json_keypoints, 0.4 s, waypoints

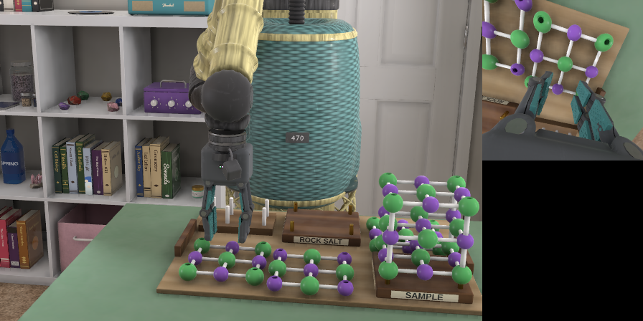R 783 -159 67, 0 0 -100, -15 -99 0, 46. Camera 1872 -120 490, -96 -1 -27, -2 100 1
{"arm": {"points": [783.2, -159.2, 187.3, 787.9, -126.9, 67.3, 778.1, -191.8, 67.4]}}

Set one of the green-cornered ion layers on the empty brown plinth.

{"arm": {"points": [821.1, -157.3, 193.2, 825.7, -124.8, 73.2, 816.4, -189.8, 73.2]}}
